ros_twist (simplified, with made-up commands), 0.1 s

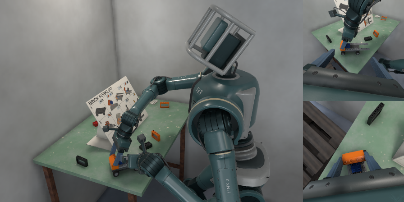R 485 112 70, 34 25 -91, 61 -79 0, 63. L 335 206 172, 51 -70 -49, -85 -48 -20, 110. Base. Camera 40 964 802, 26 -87 -43, -96 -28 -3

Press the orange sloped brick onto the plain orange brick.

right_twist: {linear: {x: 0.000, y: -0.005, z: 0.003}, angular: {x: 0.05, y: -0.01, z: -0.01}}
right_gripper: {position: 0.053}
left_twist: {linear: {x: 0.000, y: 0.000, z: 0.000}, angular: {x: 0.00, y: 0.00, z: 0.00}}
left_gripper: {position: 0.110}
cmd_vel: {linear: {x: 0.000, y: 0.000}, angular: {z: 0.00}}
